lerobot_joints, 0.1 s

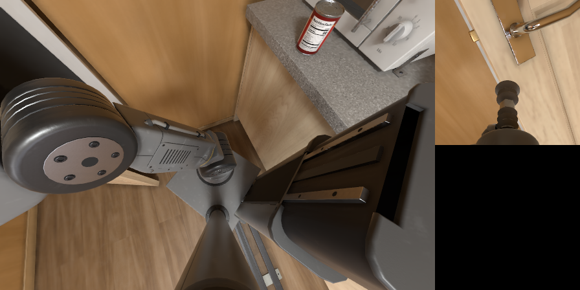R joints -53 24 28 76 -89 113 -69, 372 376 1060, 82 -55 -15, 57 80 17, 40. Torso joints 218. Base. Camera -28 106 1247, 21 -30 -93, -81 -58 0
{"j1.pos": -53.3, "j2.pos": 23.8, "j3.pos": 27.7, "j4.pos": 75.9, "j5.pos": -88.6, "j6.pos": 112.6, "j7.pos": -68.7, "grip.pos": 100, "t1.pos": 218.0, "forward.pos": 0.0, "left.pos": 0.0, "turn_left.pos": 0.0}

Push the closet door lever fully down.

{"j1.pos": -58.5, "j2.pos": 30.5, "j3.pos": 22.8, "j4.pos": 66.6, "j5.pos": -93.9, "j6.pos": 108.5, "j7.pos": -80.2, "grip.pos": 100, "t1.pos": 218.5, "forward.pos": -0.1, "left.pos": 0.0, "turn_left.pos": 0.0}
